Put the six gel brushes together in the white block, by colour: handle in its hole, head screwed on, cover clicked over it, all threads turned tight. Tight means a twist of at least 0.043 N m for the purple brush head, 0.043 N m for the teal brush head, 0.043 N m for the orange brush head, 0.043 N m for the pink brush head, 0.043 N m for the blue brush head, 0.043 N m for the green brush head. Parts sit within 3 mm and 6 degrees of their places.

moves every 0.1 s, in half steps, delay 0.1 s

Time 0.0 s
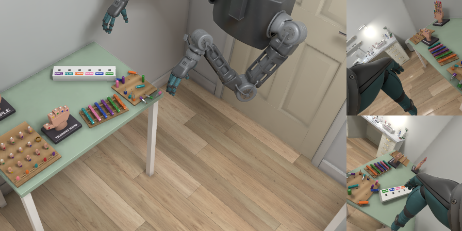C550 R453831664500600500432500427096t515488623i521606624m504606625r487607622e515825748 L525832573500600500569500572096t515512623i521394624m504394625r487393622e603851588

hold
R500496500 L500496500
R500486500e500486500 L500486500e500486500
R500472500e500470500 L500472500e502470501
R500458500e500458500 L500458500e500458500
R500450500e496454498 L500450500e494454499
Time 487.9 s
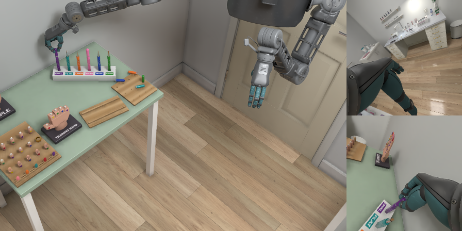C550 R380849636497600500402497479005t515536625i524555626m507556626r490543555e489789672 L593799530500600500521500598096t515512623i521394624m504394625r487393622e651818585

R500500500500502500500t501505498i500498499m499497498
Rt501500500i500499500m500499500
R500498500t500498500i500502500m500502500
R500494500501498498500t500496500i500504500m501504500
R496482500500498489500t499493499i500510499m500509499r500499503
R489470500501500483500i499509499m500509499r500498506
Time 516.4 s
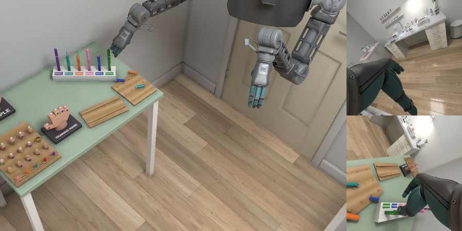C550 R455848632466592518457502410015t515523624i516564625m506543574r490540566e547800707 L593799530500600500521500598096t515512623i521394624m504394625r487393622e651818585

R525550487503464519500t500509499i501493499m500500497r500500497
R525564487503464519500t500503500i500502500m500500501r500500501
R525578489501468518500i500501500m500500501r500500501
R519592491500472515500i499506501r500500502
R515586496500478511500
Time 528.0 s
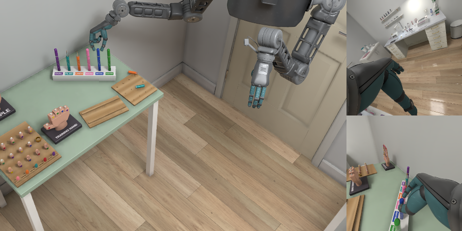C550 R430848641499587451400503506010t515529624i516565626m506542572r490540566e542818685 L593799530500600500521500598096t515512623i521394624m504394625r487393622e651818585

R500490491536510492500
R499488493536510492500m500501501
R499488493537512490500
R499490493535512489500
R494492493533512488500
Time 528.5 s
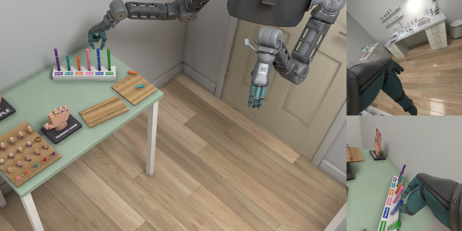C550 R430846641502598482402505518011t515529624i516565626m507543574r490540566e534817683 L593799531500600500521500598096t515512623i521394624m504394625r487393622e651818585

R483494499523508493500
R472494503
R478502506
R492508503
R502512501
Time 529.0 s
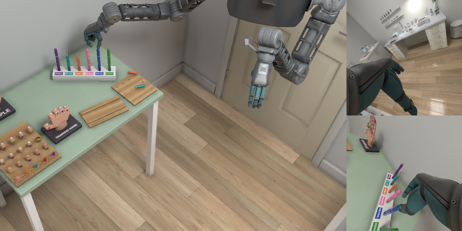C550 R426845641506600498403507525011t515529624i516565626m507544574r490540566e524815681 L593799530500600500521500598096t515512623i521394624m504394625r487393622e651818585

R504514502
R505520502501500498500
R507524503
R511530505t500500501
R513534506501500498500
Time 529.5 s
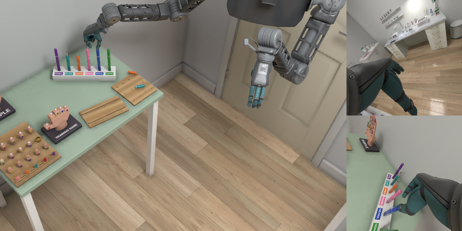C550 R425846641506600497403507525010t515530624i516565626m507544574r490540566e525815681 L593799530499600500521500598096t515512623i521394624m504394625r487393622e651818585

R515538506502500496500t500498501
R516542507
R517542505t500496502
Rt500495502
R517542505
Rt499493502
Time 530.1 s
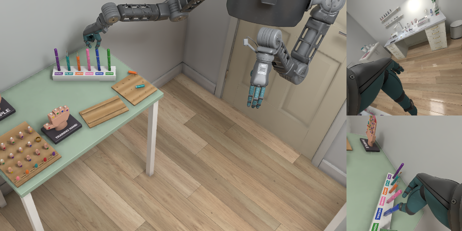C550 R425846641507600497403508524008t516532623i516565626m507544574r490540566e525815681 L593799530499600500521500598096t515512623i521394624m504394625r487393622e652818585

R517540505t499493503
R515532505t499493503
R513522501t499493503
R509512500502500501500t499494501
R504502500501500503500
R504498500t499498500
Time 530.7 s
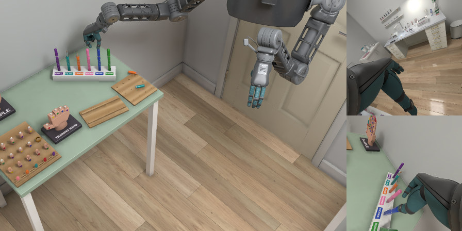C550 R425845641508600497403508524013t515526626i516565626m507544574r490540566e524815680 L593799530500600500521500598096t515512623i521394624m504394625r487393622e651818585

R504494500
R513494495501500503500t500503499
R525502493502500501500t501504499e515502511
R524516495t501504499
R512526499
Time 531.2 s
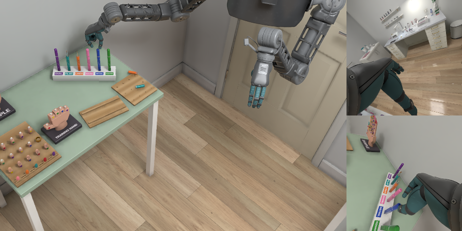C550 R428845640507600498403507525013t515527625i516565626m507544574r490540566e526816681 L593798530500600500521500598096t515512623i521394624m504394625r487393622e651818585

R501524498
R501518498
R500510500
hold
hold
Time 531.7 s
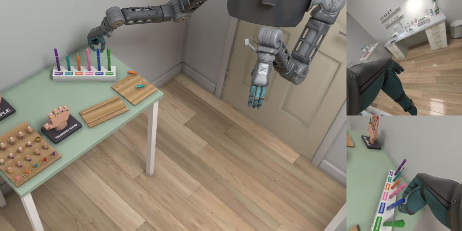C550 R430850640507600498403507525011t515528625i516565626m507544574r490540566e528816681 L593798530500600500521500598096t515512623i521394624m504394625r487393622e651818585

hold
Rt500505500i500493500
hold
Rt500505500i500493500
Rt500505500i501493500
Rt500501499i501495499
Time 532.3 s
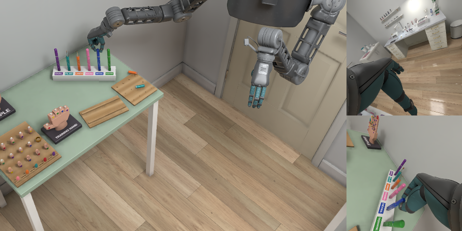C550 R430850640507600498403507525004t515533625i516559626m507544574r490540566e528817681 L593799530500600500521500598096t515512623i521394624m504394625r487393622e651818585

Rt500505498i501493497
Rt501510497i502490496m500500497r500500497
Rt502514496i502489496
R500496500m500500497r500500497
R500492500m500500497r500500497
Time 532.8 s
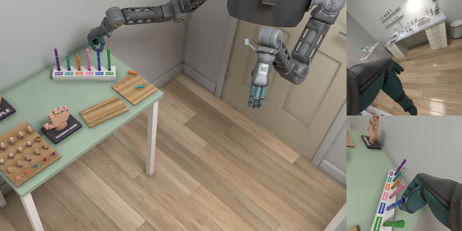C550 R430850640507600498403507525002t515533624i516557626m507544572r490540564e528817681 L593799530500600500521500598096t515512623i521394624m504394625r487393622e651818585

R500486500m500500497
R500482500m500500497r500500497
R500484500
Rm500500497r500501497
hold
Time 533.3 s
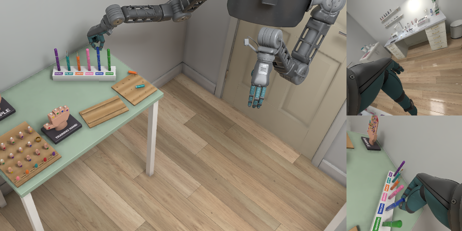C550 R430846640507600498403507525002t515534624i516557626m507544568r490540560e527816682 L593799530500600500521500598096t515512623i521394624m504394625r487393622e651818585

hold
R500510500m500500497r500501498
R500518500
R501520498
R501514498m500501499r500501499
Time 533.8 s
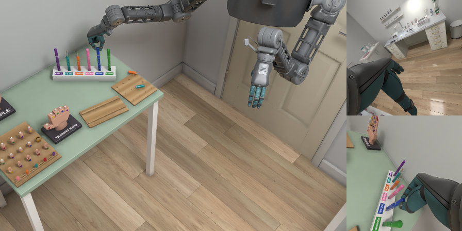C550 R430847640507600498403507525002t515534624i516557626m507544565r490542557e528816681 L593799530500600500521500598096t515512623i521394624m504394625r487393622e651818585

hold
hold
hold
Rt501506498i501494498
R500500500500502500500t501500500i500499500
Rt500498500i500502500
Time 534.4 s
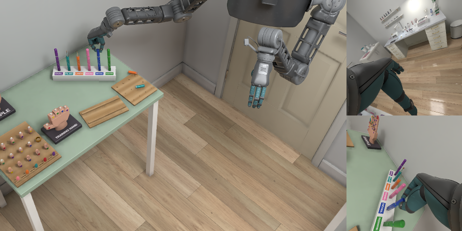C550 R430850640507600498403507525003t515534624i516557626m507545563r490543556e528817681 L593799530500600500521500598096t515512623i521394624m504394625r487393622e651818585

R500496500500500500500t500496500i500504500
R500478500t499491500i499512499m500500502r500499503
R502462501500496500500t500491500m500501504r500498506
R508458501498484504500t500496500i499507500m500500505r500497507
R520466504498470505500m500500506r500498506
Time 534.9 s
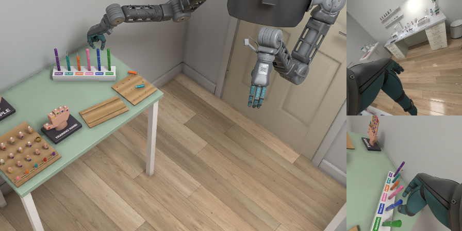C550 R430845640506600498403507523018t515524625i516568625m507545566r490541560e527816681 L593799530500600500521500598096t515512623i521394624m504394625r487393622e651818585

R527478508495464507500m499500505r500499504
R528486506493462506500m500499503r500500503e538482543
R526490505493460506500m500500502
R528492506493460506500m500500502
R528498506492460503500
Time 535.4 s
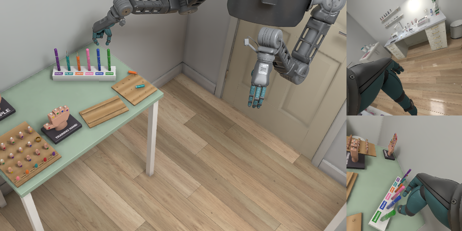C550 R436840641501600495401501490017t515525624i515569626m507544571r490540566e535812691 L593799530500600500521500598096t515512623i521394624m504394625r487393622e651817585

R528500506492462503500m500500502
R527500508492462503500m500499501
R529504508490460502500m500499501
R527508508490460502500m500499501
R527510508490462502500
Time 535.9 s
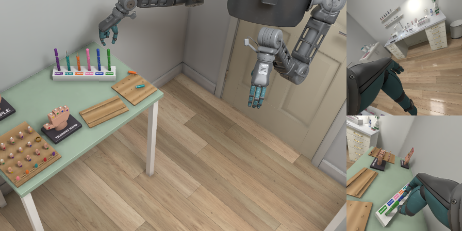C550 R444840643501599488410496456016t515525624i515569626m506544574r490540566e543807700 L593799530500600500521500598096t515512623i521394624m504394625r487393622e651818585

R528512506491462500500
R528516506491460500500
R525520507491460500500
R526522505492460499500
R528526506490460498500
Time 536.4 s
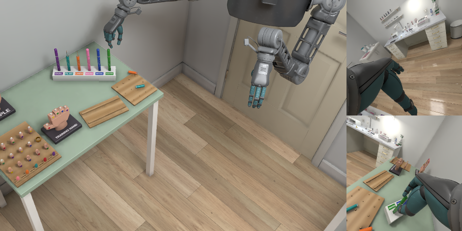C550 R451844644505598482431490428016t515525624i515569626m506543574r490540566e547803705 L593799530500600500521500598096t515512623i521394624m504394625r487393622e651818585

R528532506490460498500
R528540506491460496500
R526548505493460497500
R524560504493460497500
R526572505493462497500
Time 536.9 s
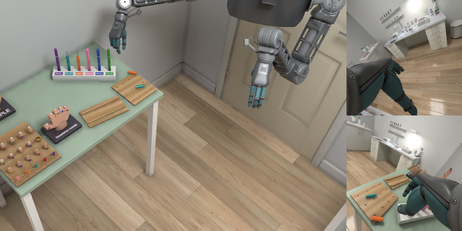C550 R458854646515596478460485409016t515525624i515569626m506543574r490540566e544803704 L593799530500600500521500598096t515512623i521394624m504394625r487393622e651818585

R524586504493466495500
R520592504495470496500
R512578503499480497500
R506556501501488498500
R502528501500496500500
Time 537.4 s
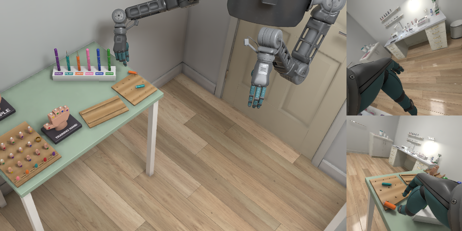C550 R463874647524595478483482403016t515525624i515569626m506543574r490540566e536807698 L593799530500600500521500598096t515512623i521394624m504394625r487393622e651818585

R500510500
hold
hold
R507512494500502496500
R515526491500504491500
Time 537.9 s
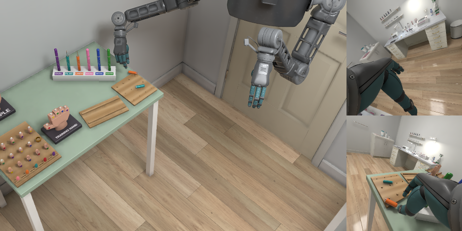C550 R463877646524595478484482403016t515525624i515569626m506543574r490540566e535808696 L593799530500600500521500598096t515512623i521394624m504394625r487393622e651818585

R520534489499506488500
R517532490498504490500
R510528493499502493500
R502522496
R500516500
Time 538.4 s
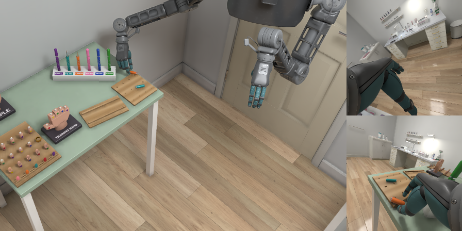C550 R467885644531592476480482404016t515525624i515569626m506543574r490540566e535811693 L593799530500600500521500598096t515512623i521394624m504394625r487393622e651818585

R500512500
R500506500
hold
hold
hold
Rt500505500i500494500
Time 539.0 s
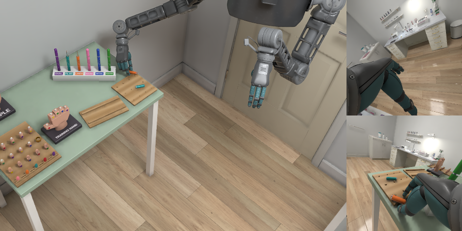C550 R467887644531592476480482404016t515525624i515569626m506543574r490540566e534812692 L593799530500600500521500598096t515512623i521394624m504394625r487393622e651818585

hold
Rt500505500i500494500
Rt499504500i500493500
Rt499504500i500494500
Rt500504500i501493500
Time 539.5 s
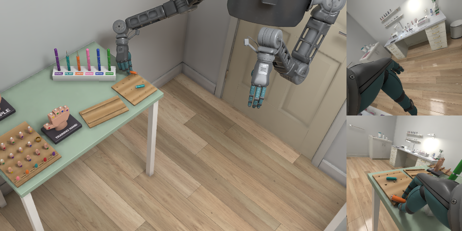C550 R467887644531592476480482404006t515531624i515561626m506543574r490540566e534812692 L593799530500600500521500598096t515512623i521394624m504394625r487393622e651818585

Rt500505500i501493500
Rt501503499i501495498
Rt501509497i502489496m500500498r500500498
Rt502516494i503484493m500500497r500500497
R500498500t502519493i503484493m500500497
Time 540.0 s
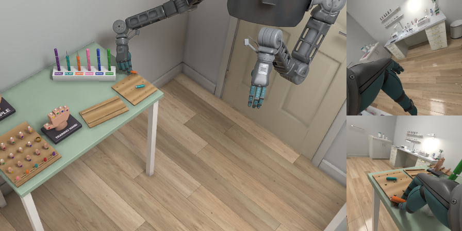C550 R467887644531592476480482404002t515533625i516556626m506543573r490540565e534812692 L593799530500600500521500598096t515512623i521394624m504394625r487393622e651818585

R500486500i502483493m500500497r500500497
R500472500m500500497r500500497
R500454500i503482493m500500497
R500444500m500500497r500500497
R500448500
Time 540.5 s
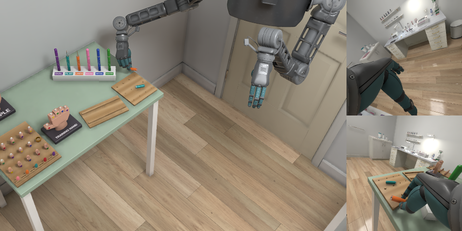C550 R467880644531592477480482404001t514534624i517556626m507544569r490540560e536810694 L593799530500600500521500598096t515512623i521394624m504394625r487393622e651818585

R500462500t503517495m500500497r500501497
R500480500
Rt506517495m500500497
Rt506517494r500501499
hold
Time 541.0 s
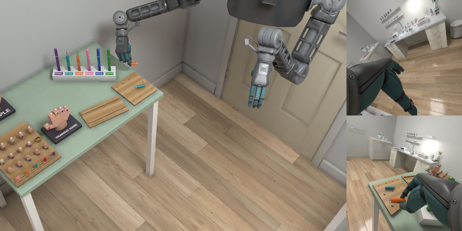C550 R467873644531592477480482404000t514535624i520556626m507544565r490541557e537808697 L593799530500600500521500598096t515512623i521394624m504394625r487393622e651818585

R498496499t506516494m500501499r500501499
R496476498500502504500t505515495i499483493r500501499
R492450499500502509500t505515495i499484493m500501499r500501499
R483424499500502515500t504514495i500485494
R472406499499502522500i502486495
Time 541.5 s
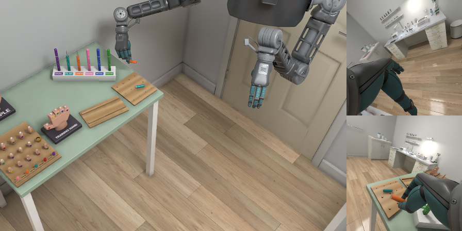C550 R466866644527593476480481404002t517534624i516556626m507545563r490543556e539807699 L593799530500600500521500598096t515512623i521394624m504394625r487393622e651818585

R460404496500502530500i502487495
R454414495499502537500t501514496
R450430494500502539500
R450444495500504539500t500513496
R448456495500504539500
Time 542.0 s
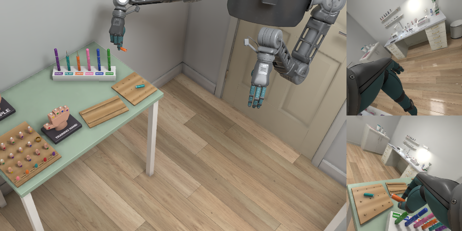C550 R454845643497597476484476404002t518534624i516556626m507545563r490543556e541804703 L593799530500600500521500598096t515512623i521394624m504394625r487393622e651818585

R450464494500502539500
R449472493502500540500
R448478495502502540500
R448482495502502540500
R450486494502500540500
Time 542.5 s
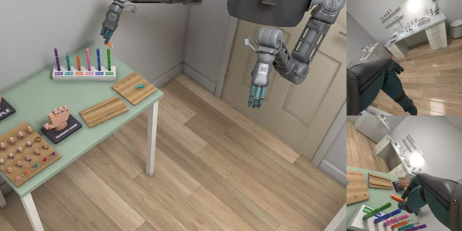C550 R439836641463590477491472404002t517534624i516556626m507545563r490543556e541806700 L593799530500600500521500598096t515512623i521394624m504394625r487393622e651818585

R449492493502500540500
R449496493504500541500
R448500495505500539500
R448502495505498539500
R448504495505498539500
